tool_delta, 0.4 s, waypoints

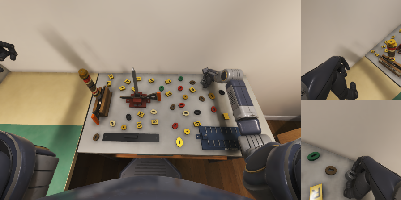R 332 641 496, -18 98 4, 22 0 98, 21, tips 17 22 106, 17 72 108, 6 44 74, -10 40 66, -22 39 60. L -491 331 327, 8 100 -1, -19 0 -98, 26, tips 16 -19 106, 17 -75 108, 6 -43 75, -10 -40 66, -22 -39 60. Base. Head 1 60. Camera 1414, 0 87 50, 100 0 0

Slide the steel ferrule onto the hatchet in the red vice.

R500500500500500500491t501505500i501491500m500500500r500500500l500500500 L500500500500500500501t500500500i500500500m500500500r500500500l500500500 B500500500
